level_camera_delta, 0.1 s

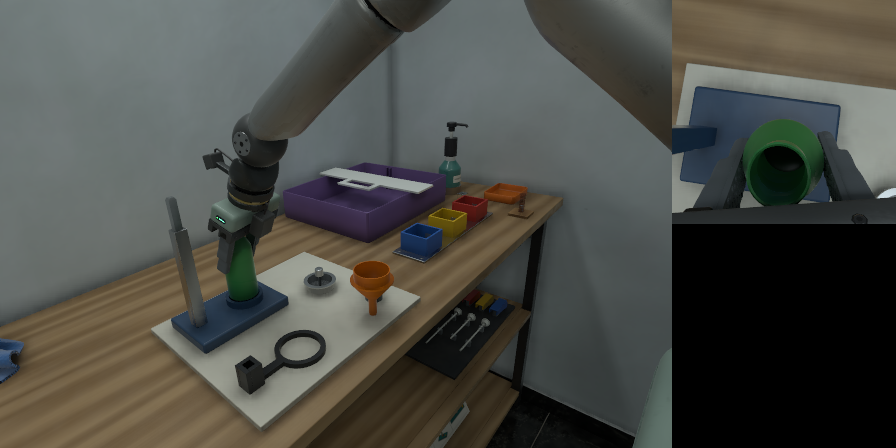R -189 305 612, -34 92 20, 51 0 86, 51. Base. Camera 418, -2 38 92, 100 6 0

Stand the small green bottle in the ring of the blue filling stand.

R500508500500500500494 B500500500
